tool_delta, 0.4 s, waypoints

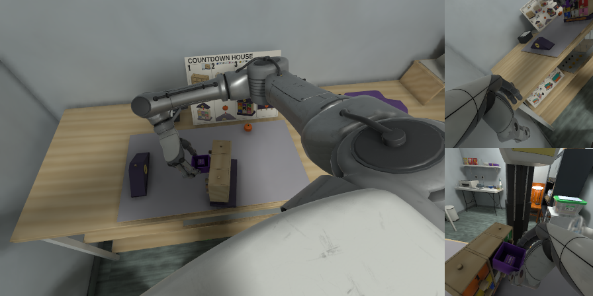R -88 604 353, 51 86 0, 2 -1 -100, 45, tips 13 19 134, 26 80 135, 7 80 135, -11 47 60. L -642 616 7, 0 100 0, -12 0 -99, 59, tips 12 -13 134, 26 -88 136, 7 -89 136, -11 -43 71. Base. Head -33 55. Camera 757, 0 82 57, 100 0 0

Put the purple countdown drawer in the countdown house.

R501504510500497500486t501524495i499490498m499489497r500500500 L500500500500501500501t500500500i500500500m500500500r500500500 B500500500
